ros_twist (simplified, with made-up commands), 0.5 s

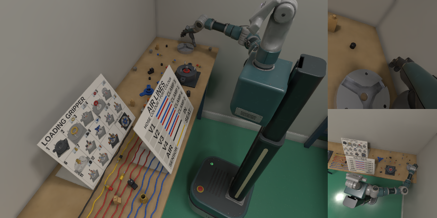R 600 -583 62, 0 0 -100, 87 -49 0, 96, tips 15 -35 107, 21 129 108, 4 129 110, -13 130 105, -30 124 84. Base. Camera 45 758 884, 34 -59 -73, -87 -49 0

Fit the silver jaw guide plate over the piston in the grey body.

twist: {linear: {x: 0.024, y: 0.031, z: -0.073}, angular: {x: -0.01, y: -0.01, z: 0.02}}
gripper: {position: 0.096}
thumb: {thumb_x: 0.000, thumb_y: 0.004, thumb_z: 0.004}
index: {index_x: 0.000, index_y: -0.006, index_z: 0.006}
middle: {middle_x: 0.000, middle_y: -0.006, middle_z: 0.006}
ring: {ring_x: 0.000, ring_y: -0.006, ring_z: 0.006}
little: {little_x: 0.000, little_y: -0.001, little_z: 0.004}
cmd_vel: {linear: {x: 0.000, y: 0.000}, angular: {z: 0.000}}
